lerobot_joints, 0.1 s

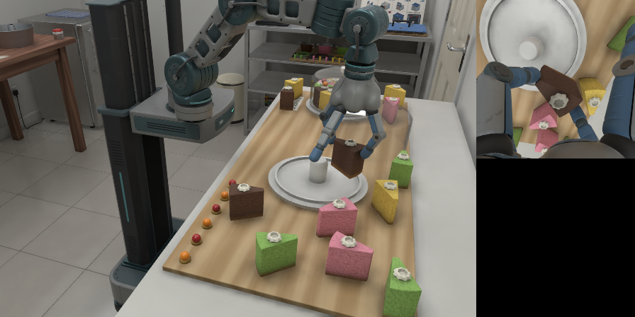R joints 60 -43 34 67 2 79 12, 588 -280 152, 0 0 -100, 87 -50 0, 68, tips 0 -43 157, 119 0 142, 0 45 157, -119 0 142. Torso joints 586. Base. Camera 619 -1132 574, -28 82 -49, 95 33 0
{"j1.pos": 60.1, "j2.pos": -43.5, "j3.pos": 34.4, "j4.pos": 66.7, "j5.pos": 1.5, "j6.pos": 79.0, "j7.pos": 11.8, "grip.pos": 43, "thumb_x.pos": 0.0, "thumb_y.pos": -42.9, "thumb_z.pos": 157.0, "index_x.pos": 119.3, "index_y.pos": 0.0, "index_z.pos": 142.5, "middle_x.pos": 0.0, "middle_y.pos": 44.5, "middle_z.pos": 157.3, "ring_x.pos": -119.3, "ring_y.pos": 0.0, "ring_z.pos": 142.4, "t1.pos": 585.5, "forward.pos": 0.0, "left.pos": 0.0, "turn_left.pos": 0.0}

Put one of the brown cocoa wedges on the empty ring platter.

{"j1.pos": 61.2, "j2.pos": -44.9, "j3.pos": 35.2, "j4.pos": 70.5, "j5.pos": 0.6, "j6.pos": 75.0, "j7.pos": 12.9, "grip.pos": 34, "thumb_x.pos": 0.0, "thumb_y.pos": -41.1, "thumb_z.pos": 156.7, "index_x.pos": 119.4, "index_y.pos": 0.0, "index_z.pos": 142.7, "middle_x.pos": 0.0, "middle_y.pos": 41.4, "middle_z.pos": 156.7, "ring_x.pos": -119.4, "ring_y.pos": 0.0, "ring_z.pos": 142.7, "t1.pos": 585.5, "forward.pos": 0.1, "left.pos": 0.0, "turn_left.pos": 0.0}
